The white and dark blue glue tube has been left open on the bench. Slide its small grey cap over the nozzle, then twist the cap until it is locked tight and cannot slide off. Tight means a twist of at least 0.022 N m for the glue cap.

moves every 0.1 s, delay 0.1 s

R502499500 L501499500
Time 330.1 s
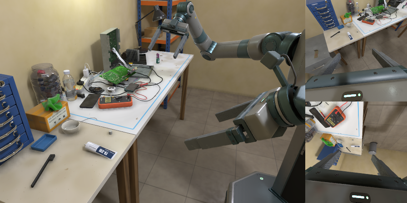C528 R512569499455568442585512449128e591584571 L533576354447565554568495573128e625590293

R502500500 L501500500
R501504500e500504500 L502504500e499505501
R501509499e499509500 L502509499e500511501
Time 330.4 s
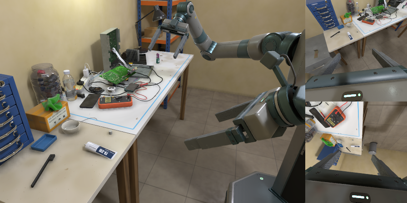C528 R512569499455568442585512449128e591584571 L532576354447565554568495573128e625590293

R501515499e499515500 L502515499e499517500
R501520499e499521501 L501521499e499522500
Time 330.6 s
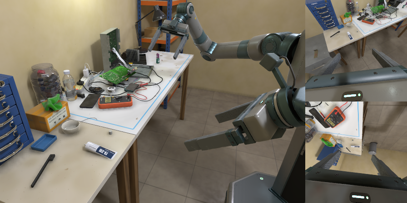C528 R512571499455568442585512449128e591586571 L533577354447565554568495573128e625591293

R502526500e500526500 L501526500e499527500
R502531500e501530500 L501531500e501531501
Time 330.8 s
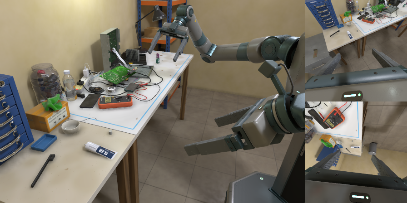C528 R512574499455568442585512449128e591589571 L533581354447565554568495573128e625594293

R502532500e501532499 L501532500e502532501
R501529499e501529499 L502530500e501530501
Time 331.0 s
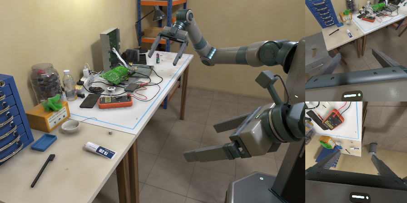C528 R512580499455568442585512449128e591594571 L533586354447565554568495573128e626600293

R501525499e500525500 L502526499e500527501
R501523499e500524500 L501524499e500526501
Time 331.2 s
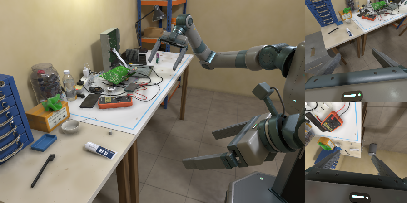C528 R512585499455568442585512449128e592600571 L533592354447565554568495573128e626605293

R502521500e499522501 L501522499e499523500
R502524500e500525500 L501525500e499526500
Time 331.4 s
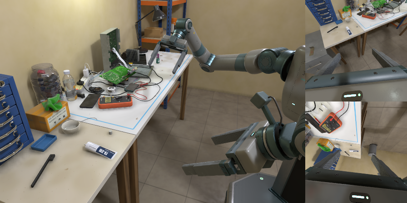C528 R512590499455568442585512449128e592604571 L533596354447565554568495573128e626609293

R502524500e499524501 L501525500e499526500
R501526499e500526500 L502526500e499528501
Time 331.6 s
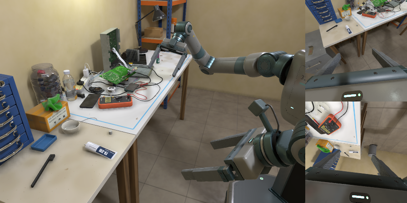C528 R512594499455568442585512449128e592608571 L533600354447565554568495573128e626613293

R501524499e499524500 L501524500e499526501
R501523499e499524500 L501523499e499525501
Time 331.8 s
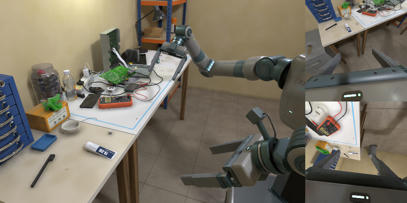C528 R512598499455568442585512449128e592613571 L533605354447565554568495573128e626618293

R502524500e500524500 L501524499e500526500
R501525500e500525500 L501525499e500527500
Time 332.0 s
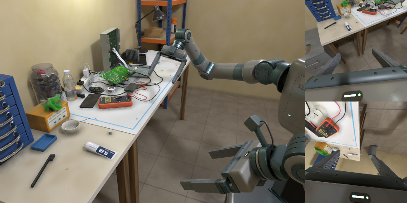C528 R512603499455568442585512449128e592617571 L533609354447565554568495573128e626622293

R501526500e500526500 L502526500e500527500
R501525500e500525500 L502526500e500527501
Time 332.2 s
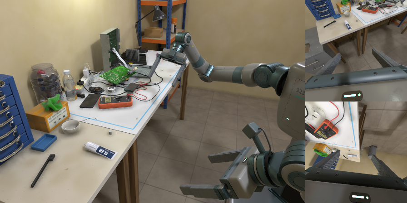C528 R512607499455568442585512449128e592622571 L533614354447565554568495573128e626627293

R502523499e500523500 L501523500e499525501
R502521499e500522501 L501522500e499524501
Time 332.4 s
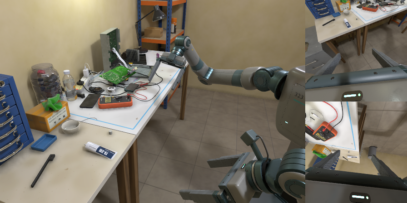C528 R512612499455568442585512449128e592626571 L533618354447565554568495573128e626631293

R501522499e499523500 L501522500e499524500
R501523500e499524500 L501524499e500525500
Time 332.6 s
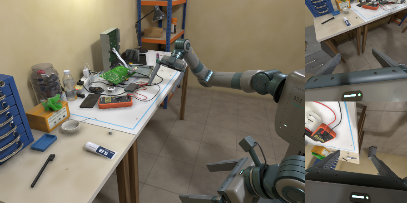C528 R512616499455568442585512449128e592630571 L533622354447565554568495573128e626635293

R501524500e500524500 L501524499e500525500
R501523500e500524500 L501524499e500525500
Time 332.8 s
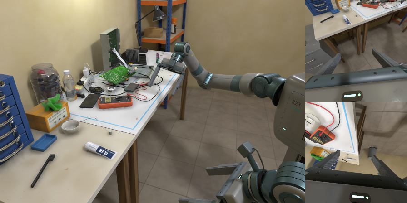C528 R512620499455568442585512449128e592635571 L533626354447565554568495573128e626640293

R501521500e499521501 L501521500e499524501
R501516500e498518502 L501517500e497521501
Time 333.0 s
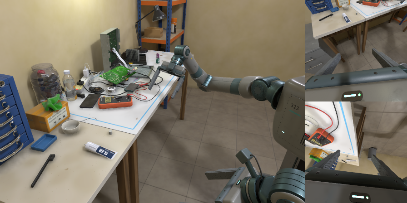C528 R512624499455568442585512449128e592639571 L533631354447565554568495573128e626644293

R501511500e498512502 L501511500e497515501
hold
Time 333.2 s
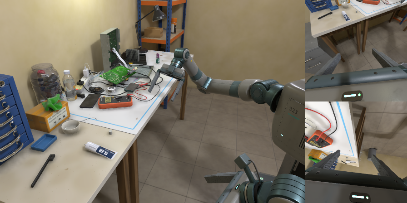C528 R512628499455568442585512449128e591642571 L533634354447565554568495573128e626648293

R502501499
hold
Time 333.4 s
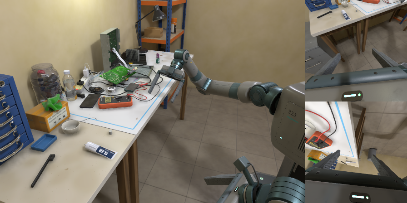C528 R512629499455568442585512449128e591644571 L533636354447565554568495573128e625649293

hold
hold
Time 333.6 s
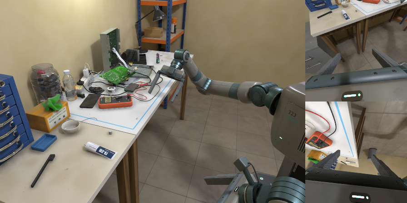C528 R512629499455568442585512449128e591644571 L533635354447565554568495573128e625649293

hold
hold
R501499500e496505496
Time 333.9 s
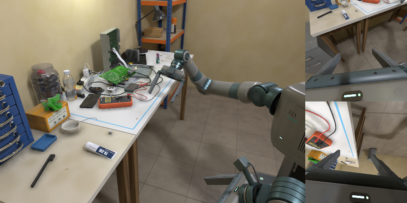C528 R512629499455568442585512449128e591644571 L533636354447565554568495573128e625649293

Re492510492
Re488514488
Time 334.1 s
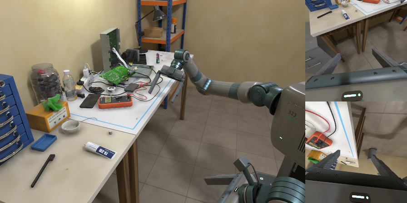C528 R512629499455568442585512449128e591644571 L533636354447565554568495573128e625649293

Re487515487
Re486515486
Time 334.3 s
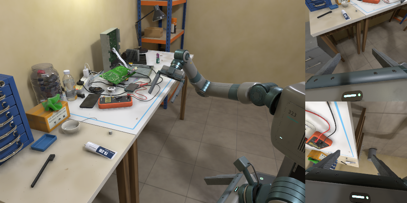C528 R512629499455568442585512449128e589647569 L533636354447565554568495573128e625649293

Re486516485
R499499498501500500460e484511485 L499499501500500501460
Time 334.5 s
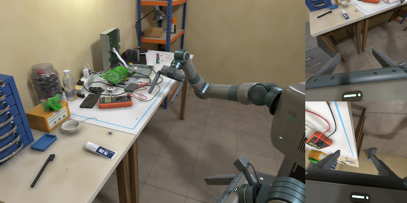C528 R512629499455568442585512449128e587649567 L533636354447565554568495573128e625649293

R492498490503499500460e485496492 L491497508501499501460
R484496483505498500460e481482495 L482496515501498502460
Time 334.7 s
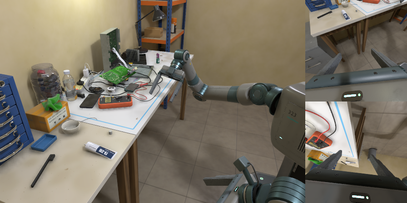C528 R511629499455568442585512449099e584652564 L532636354446565554568495573105e625649293

R478495476506497499462e481468500 L475494520501497503476
R476494475507497499500e481462501 L473494522501497503500
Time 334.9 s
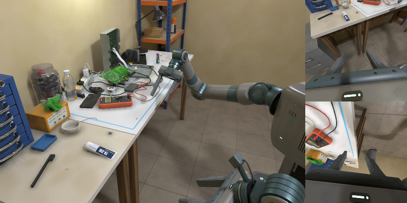C528 R508629495457570443586514451060e581649563 L529635357445564554567495574068e623649295

R476494474507498499500 L472494523501497503500
R477494475506498500500 L473494523501497503500
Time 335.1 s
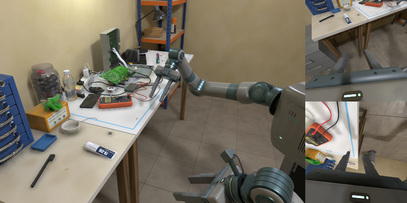C528 R504628491459573446587515453049e578643563 L524634361443563553566496575066e619649297

R477495476506498500500e469484479 L473494521501496503500
R477496477506497500500e462496468 L474494521501496503500
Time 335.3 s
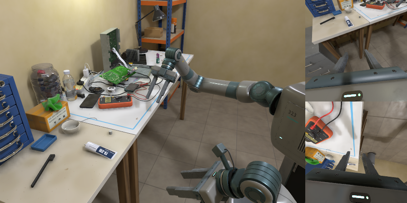C528 R500628487460575448588516455049e574636563 L519633365442562552564496576066e616648301

R476496475506496499500 L473494521501497504500
R472495470508496499500 L468494525502496504500
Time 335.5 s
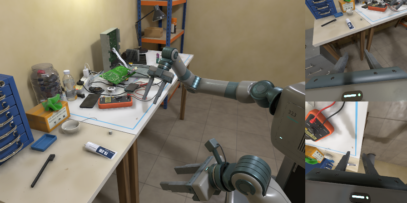C528 R496627483461578450589517457049e568635558 L514632369439561551563497578066e613647304

R466494464510495499500 L461492530502495505500
R461494458513494498500 L455491536503494506500
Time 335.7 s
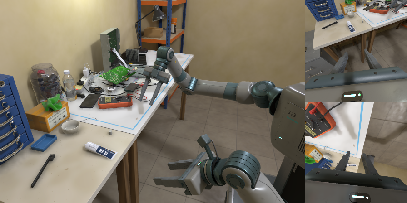C528 R491627478463580453590518460049e561634551 L508632373437559551561498579066e609647308

R458494456514493497500 L451491538503494507500
R457495455515492497500 L450492539503494507500
